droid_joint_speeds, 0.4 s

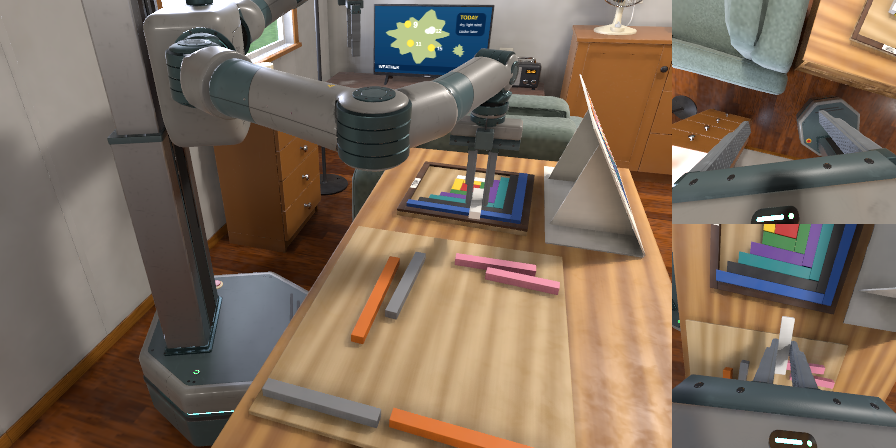R joints 87 51 -85 99 -92 93 -20, 618 -326 116, 0 0 -100, 92 -38 0, 21. L joints 107 68 -78 125 112 -108 62, 433 360 293, 0 0 -100, 0 -100 0, 128. Torso joints 581. Base. Camera 276 -1203 595, 5 86 -51, 100 -7 -3

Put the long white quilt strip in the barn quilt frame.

[0.00, -0.44, 0.00, 0.01, -0.02, 0.03, 0.50, 0.86, 0.00, 0.00, 0.00, 0.00, 0.00, 0.00, 0.00, 0.00, 0.000, 0.000, 0.000, 0.000]
